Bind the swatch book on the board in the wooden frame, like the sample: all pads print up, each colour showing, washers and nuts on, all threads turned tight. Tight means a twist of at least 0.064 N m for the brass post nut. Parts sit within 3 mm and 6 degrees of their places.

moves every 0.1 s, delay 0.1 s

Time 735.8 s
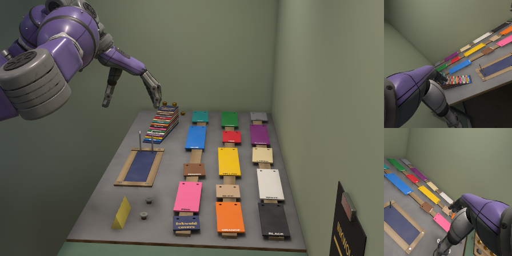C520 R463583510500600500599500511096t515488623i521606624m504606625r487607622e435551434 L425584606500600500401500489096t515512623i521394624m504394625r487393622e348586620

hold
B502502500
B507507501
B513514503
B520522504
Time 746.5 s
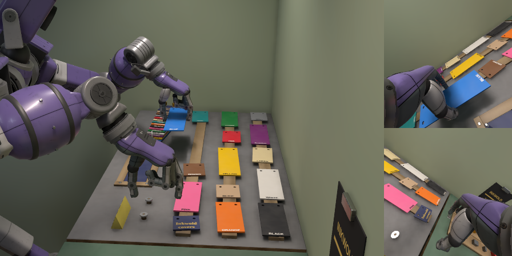C520 R482610451500600500600500493048t515504625i515590626m506544574r490540566e398574406 L486614574503600500400503506035t515489625i514421625m506456567r490459560e426608629

L468498458m500500497r500499498e520473493
L469498460e522472488
L470499461m500499498r500499498e523472484
L474504467e520475484
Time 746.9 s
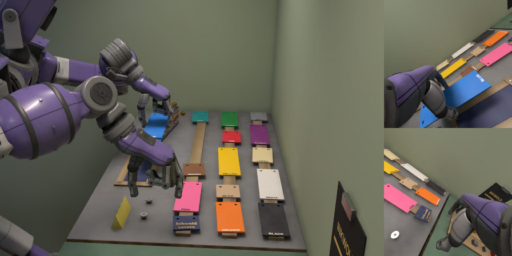C520 R482610451500600500600500493048t515504625i515590626m506544574r490540566e398574406 L472613556503600500400503506035t515489625i515421625m506456564r490458557e434598625

R500500500 L481509476e513480488
L489511486e507488494
L496510495499501501500e500495501
L499506499e499499501
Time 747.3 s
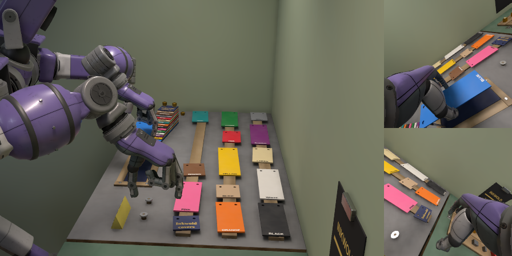C520 R482610451500600500600500493048t515504625i515590626m506544574r490540566e398574406 L464616545503600500400503506036t515489625i515421625m506455563r490457556e441590620

L500502500e499499501
hold
hold
hold
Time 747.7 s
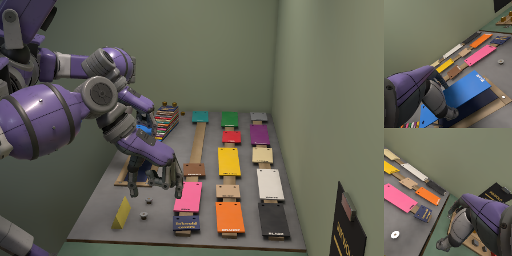C520 R482610451500600500600500493048t515504625i515590626m506544574r490540566e398574406 L463618545502600500400502507036t515489625i515421625m506455563r490457556e440589620

L501503501
L501506501e498497504
L500507500e499493503
L500506500e499494503
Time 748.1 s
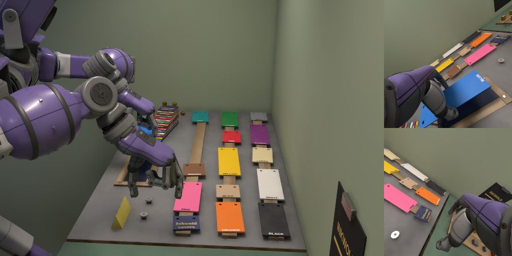C520 R482610451500600500600500493048t515504625i515590626m506544574r490540566e398574406 L464620545502600500400502507036t515489625i515421625m506455563r490457556e440589621

L500507500e499499502
L500508500
L500506500
hold
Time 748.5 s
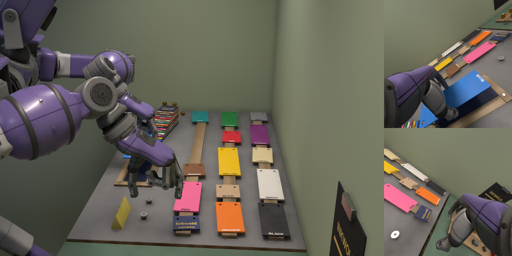C520 R482610451500600500600500493048t515504625i515590626m506544574r490540566e398574406 L464623545502600500400502507036t515489625i515421625m506455563r490457556e440588622

hold
L500500500
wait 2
L500504500
L500510500
L500519500
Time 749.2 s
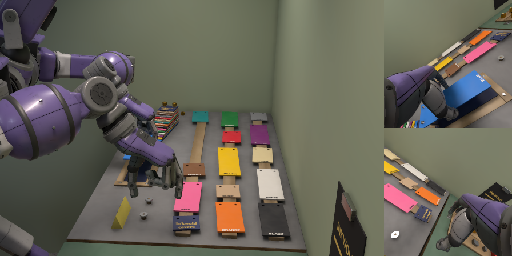C520 R482610451500600500600500493048t515504625i515590626m506544574r490540566e398574406 L464624545502600500400502507036t515489625i515421625m506455563r490457556e439589622

L500525501
L500524501
L500519500
L500514500
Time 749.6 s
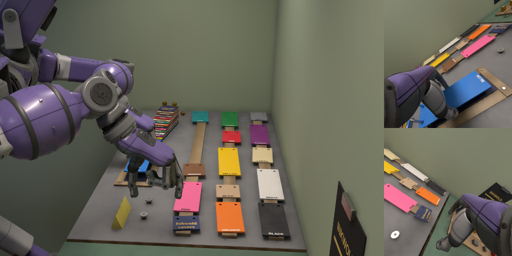C520 R482610451500600500600500493048t515504625i515590626m506544574r490540566e398574406 L464631546502600500400502507036t515489625i515421625m506455563r490457556e437595623

L500508500
L500504500
hold
hold
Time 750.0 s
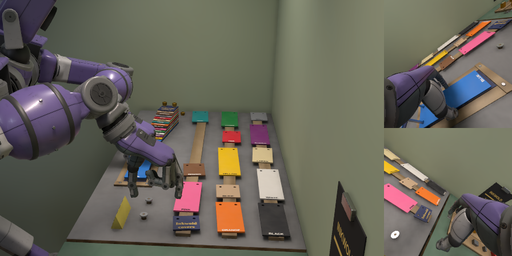C520 R482610451500600500600500493048t515504625i515590626m506544574r490540566e398574406 L464636545502600500400502507036t515489625i515421625m506455563r490457556e436597623

Lt500493499i500507499
L500500500t501500500i500501500
L500499501t500501500i500499500
L500498500t500502500i500499500
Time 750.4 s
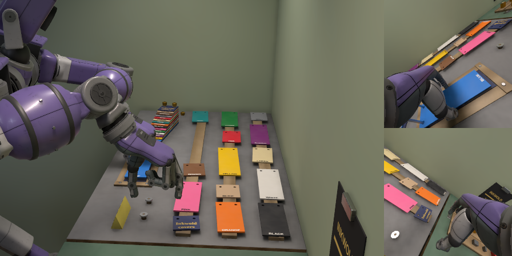C520 R482610451500600500600500493048t515504625i515590626m506544574r490540566e398574406 L464636545502600500400502507037t515490624i515421625m506455563r490457556e436597623

L500493500t499502500i500498500e502494501
L500487500t500502500i500497500e504489500
L500474500t500507500i500490500m500501504r500501504
L501463500t500505500m500500506r500501505
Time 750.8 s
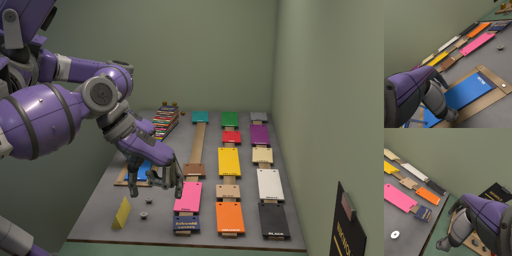C520 R482610451500600500600500493048t515504625i515590626m506544574r490540566e398574406 L464634546502600500400502507040t515492625i515418625m506455563r490457556e437595623

L508456500i500494500m500500506r500501506
L517458501m500500506r500501506
L532474501500499500500m500501505r500501505e504482499
L546490502m500501504e503490497
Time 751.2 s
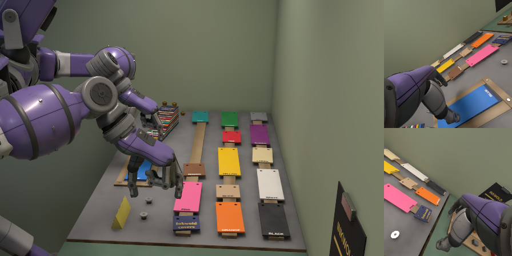C520 R482610451500600500600500493048t515504625i515590626m506544574r490540566e398574406 L467617546502600499400502507049t515497625i515410625m506456570r490459562e440586622

L552499502r500500502e504496494
L554501503500499500500m500500501
L553502502500499499500
L554504502
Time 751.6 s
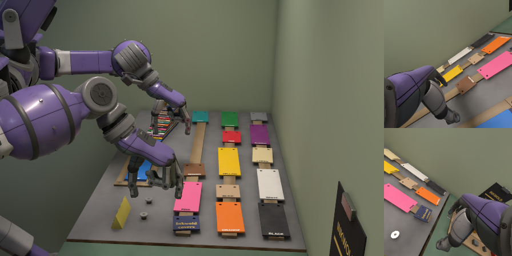C520 R482610451500600500600500493048t515504625i515590626m506544574r490540566e398574406 L488614547501600500400501505049t515497624i515410626m506457574r490459566e442583620

L552510502500499499500
L550516503e508503483
L547523503500499499500e508505482
L544527502
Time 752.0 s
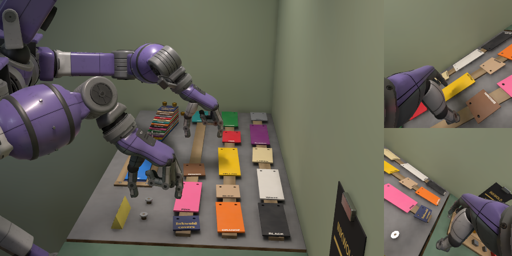C520 R482610451500600500600500493048t515504625i515590626m506544574r490540566e398574406 L510618547501600500400501504049t515497624i515410626m506456574r490459566e446584613

L533531501
L522529501500499499500
L510523501
L503515500
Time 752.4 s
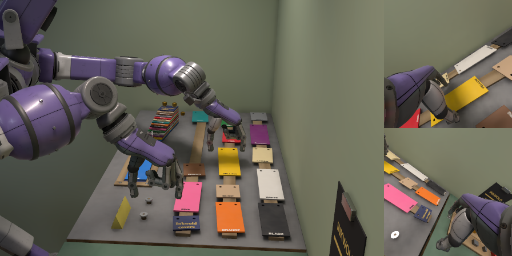C520 R482610451500600500600500493048t515504625i515590626m506544574r490540566e398574406 L524629548501600500400501503049t515497624i515410626m506456574r490459566e448588605

L501508500
hold
L500501500
hold
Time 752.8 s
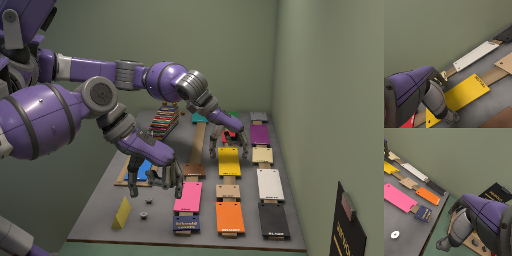C520 R482610451500600500600500493048t515504625i515590626m506544574r490540566e398574406 L525633548502600500400502503049t515497624i515410626m506456574r490459566e448590605

hold
hold
L499507500t500496500i500504500
L499512500
L500509500t500496500i500504500
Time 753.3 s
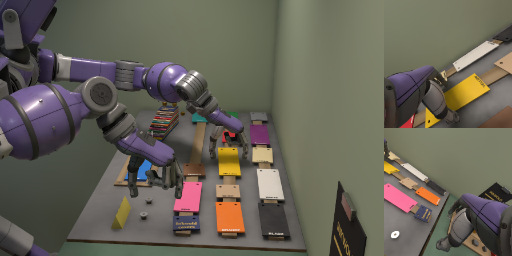C520 R482610451500600500600500493048t515504625i515590626m506544574r490540566e398574406 L525634548502600500400502503048t515497624i515410626m506456574r490459566e448591605

L500503500t500496500i500504500
Lt500496500i500504500
Lt500496500i500505500
Lt500496500i500505500
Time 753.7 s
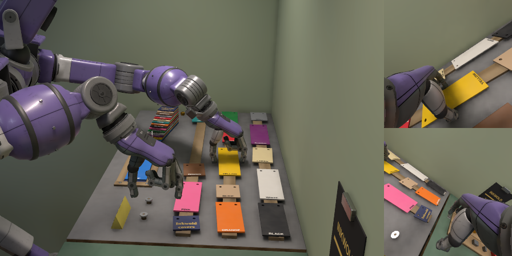C520 R482610451500600500600500493048t515504625i515590626m506544574r490540566e398574406 L525636548502600500400502503040t515492624i515416626m506456574r490459566e447592605

L500499500t500496500i500505500
L500494500t500501500i500501500
L498488499t500495500i500505500r500500499
L492478499t500490499i501510499m500500497r500500497e500487506
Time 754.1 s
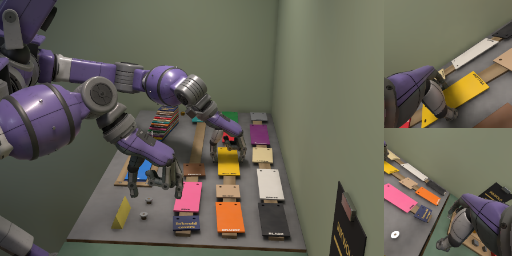C520 R482610451500600500600500493048t515504625i515590626m506544574r490540566e398574406 L525636548502600500400502503037t515490625i515419626m506456574r490459566e447592605

L484469500501501500500t501486499i502513499e499483511
L474464500m500500497r500500497e497484515
L465466500500501500500t501486499i501514498m500500497r500500497e494487519
L458472499m500500497e492488521
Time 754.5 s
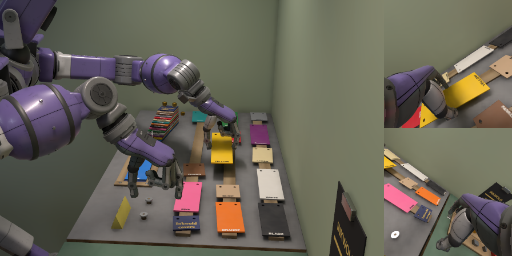C520 R482610451500600500600500493048t515504625i515590626m506544574r490540566e398574406 L520626548502600500400502504035t515488624i515420626m506456571r490459563e447586609

L453477499m500500497r500500497
L449487499500501501500m500500497r500500497
L448493499
L448497499t501485498m500500497r500499497
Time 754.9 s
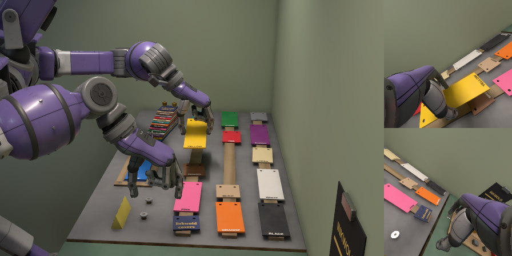C520 R482610451500600500600500493048t515504625i515590626m506544574r490540566e398574406 L499614548503600500400503505035t515489625i515421625m506456567r490459559e443583617

L449499498500501501500e494498510
L448500498m500500497
L451500499m500499498r499499499
L458504499501501502500
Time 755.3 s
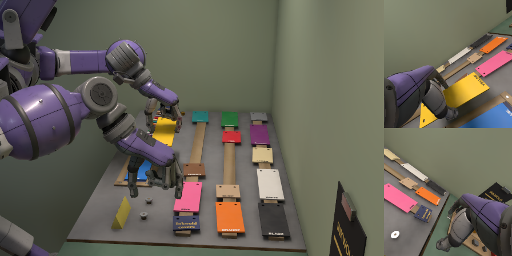C520 R482610451500600500600500493048t515504625i515590626m506544574r490540566e398574406 L477613547503600499400503506035t515488624i515421625m506456564r490458557e440583622

L469510499
L483512499
L492511500
L498506500
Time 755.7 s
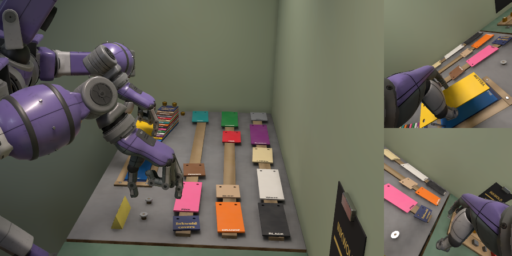C520 R482610451500600500600500493048t515504625i515590626m506544574r490540566e398574406 L464616547502600500400502507035t515488624i515421625m506455563r489458556e440585622

hold
hold
hold
hold
L501503501499500500500
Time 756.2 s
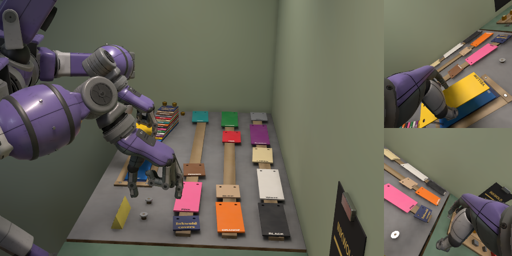C520 R482610451500600500600500493048t515504625i515590626m506544574r490540566e398574406 L463618547501600500400501507035t515488624i515421625m506455563r489458556e440586622

L501506501498500500500
L501506501
L501505501499500500500
L500506501499500500500
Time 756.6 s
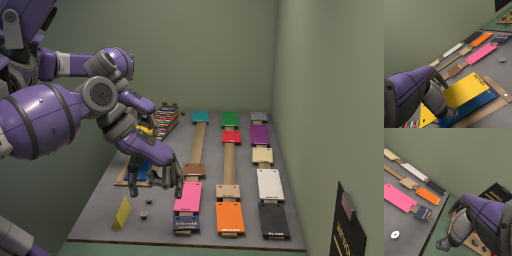C520 R482610451500600500600500493048t515504625i515590626m506544574r490540566e398574406 L464620547501600498400502507035t515488624i515421625m506455563r489458556e439588624

L500507500
L500507500e499500500
L500508500
L500505500
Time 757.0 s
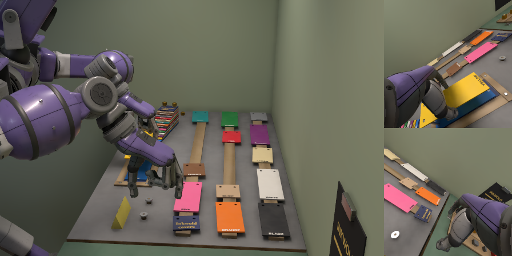C520 R482610451500600500600500493048t515504625i515590626m506544574r490540566e398574406 L464623547501600498400502507035t515488624i515421625m506455563r489458556e438589624

hold
hold
L500505500
L500510500499500500500
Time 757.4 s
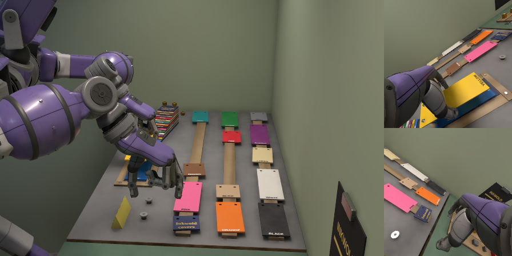C520 R482610451500600500600500493048t515504625i515590626m506544574r490540566e398574406 L464624547502600498400502507035t515488624i515421625m506455563r489458556e437589625

L500518500498500500500
L500522500
L499522501498500500500
L500517501
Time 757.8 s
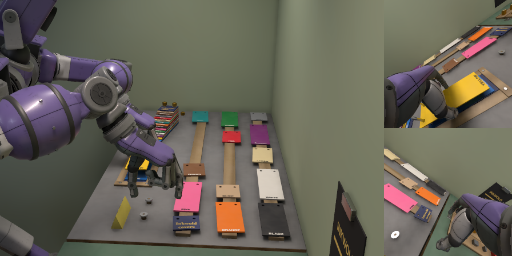C520 R482610451500600500600500493048t515504625i515590626m506544574r490540566e398574406 L464632547501600496400502507035t515488624i515421625m506455563r489458556e435594626

L500513500
L500508500
hold
L500501500
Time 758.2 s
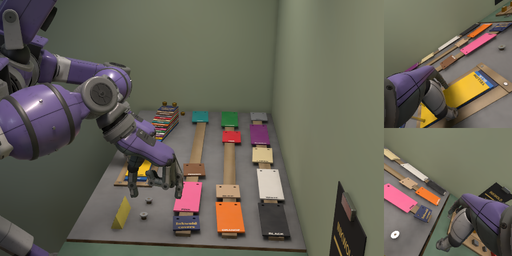C520 R482610451500600500600500493048t515504625i515590626m506544574r490540566e398574406 L464637547501600495400502507035t515488624i515421625m506455563r489458556e433598627

Lt500486499r500499500
hold
Lt500490499i501510499
Lt500496500i500503500r500501500
L500500500t500501500i500499500r500501500
Li500499500
L500498500t500502500i500499500
L500493500t500503500i500498500
L500485500t500506500i500494500m500500502r500501502e504489500
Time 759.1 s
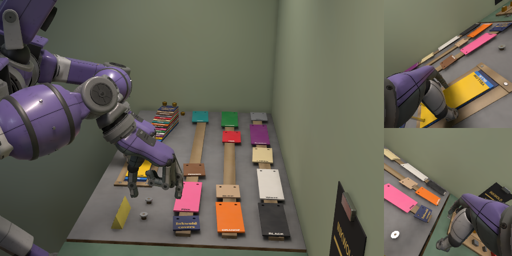C520 R482610451500600500600500493048t515504625i515590626m506544574r490540566e398574406 L464636547501600495400502507038t515490624i515418625m506455563r489458556e433598627

L500473500t500507500i500491500m500501506r500501505e507481498
L501462501t500505500i500493500m500500506r501502506e508477498
L507456505t500502500m500500506r501502506e505474502
L516458510501500500500m500500506r500501505
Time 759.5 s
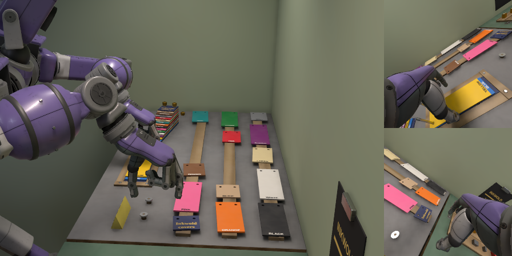C520 R482610451500600500600500493048t515504625i515590626m506544574r490540566e398574406 L464626547502600494400502507048t515497624i515410626m506456568r490459560e436591626

L529472519
L540488526501500500500r500499502
L546497531502500500500
L545498531m500500501r500500501e491496510
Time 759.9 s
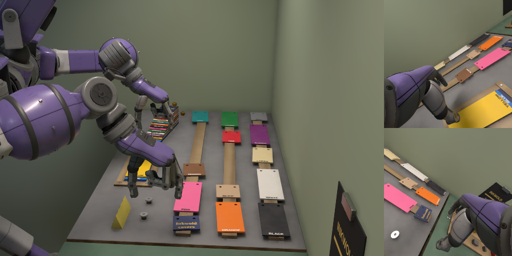C520 R482610451500600500600500493048t515504625i515590626m506544574r490540566e398574406 L475613555501600496400502507049t515497624i515410626m506456573r490460565e434584630

L545498530502500499500e494496507
L544497529502500499500e497496504
L539497526
L531498521501500499500
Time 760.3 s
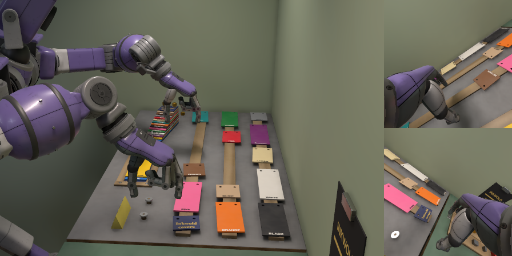C520 R482610451500600500600500493048t515504625i515590626m506544574r490540566e398574406 L494612567501600499400501507049t515497624i515410626m506456574r490460566e431582633

L522499514
L513500509
L506500504
L502500501501500500500
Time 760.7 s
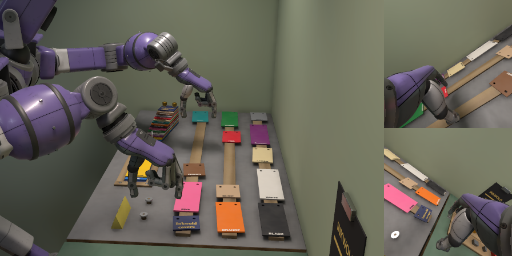C520 R482610451500600500600500493048t515504625i515590626m506544574r490540566e398574406 L504612574502600499400502507049t515497624i515410626m506456574r490460566e432582633

hold
hold
hold
hold
B503499500
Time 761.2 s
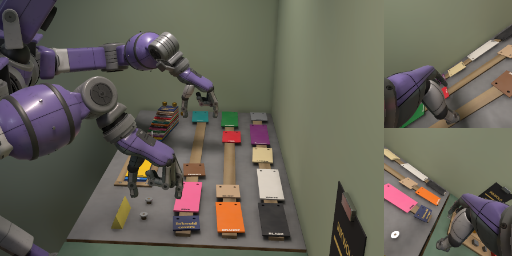C520 R482610451500600500600500493048t515504625i515590626m506544574r490540566e398574406 L505612574502600500400502507049t515497624i515410626m506456574r490460566e432582633

B512497500
B521495500
L503502500 B521496500
hold
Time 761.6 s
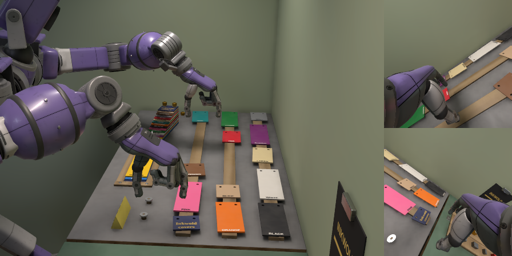C520 R486610450501600500600499493048t515504625i515590626m506544574r490540566e402574406 L509611574502600500400502507049t515497624i515410626m506456574r490460566e437582632

hold
hold
hold
hold
